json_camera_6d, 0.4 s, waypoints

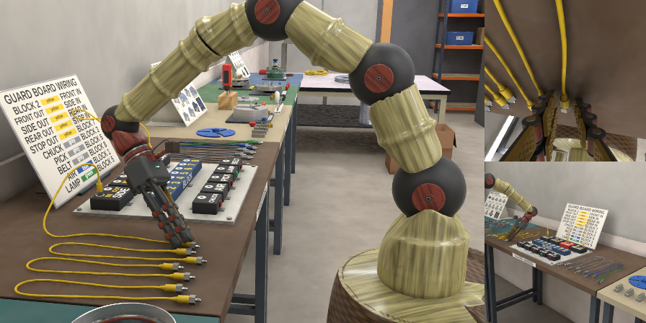R -124 151 1086, 51 84 -19, 32 3 95, 23. Base. Camera 1322, 1 -96 -27
{"arm": {"position": [-0.124, 0.151, 1.086], "rotation": [-0.803, 0.540, 0.252, 0.316, 0.027, 0.948], "gripper": 0.023}, "base": [0.000, 0.000, 0.000]}

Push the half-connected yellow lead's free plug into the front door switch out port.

{"arm": {"position": [-0.124, 0.154, 1.085], "rotation": [-0.806, 0.537, 0.248, 0.315, 0.034, 0.949], "gripper": 0.000}, "base": [0.000, 0.000, 0.000]}
